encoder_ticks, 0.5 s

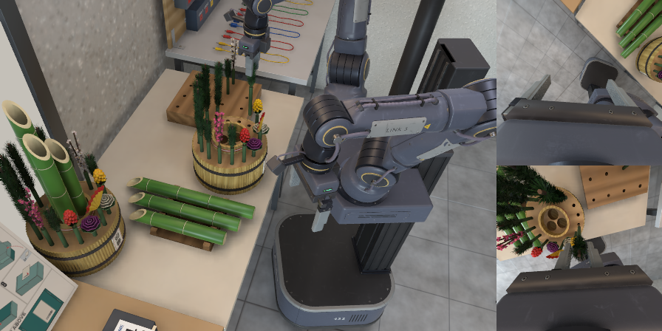R joints -61 9 -42 105 -15 74 53, 371 -157 363, 3 -2 -100, -50 -87 0, 30. L joints -23 -15 -31 95 -28 92 5, 295 404 433, 3 1 -100, 26 -97 0, 110. Torso joints 526. Base. Camera 465 936 1142, -6 -67 -74, -100 5 3
1359,2153,1574,3242,1878,2892,2655,30,1782,1881,1691,3128,1732,3100,2101,110,526,0,0,2048

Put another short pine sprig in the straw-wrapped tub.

1405,2202,1573,3327,1895,2756,2635,27,1782,1881,1691,3128,1732,3100,2101,110,526,0,0,2048
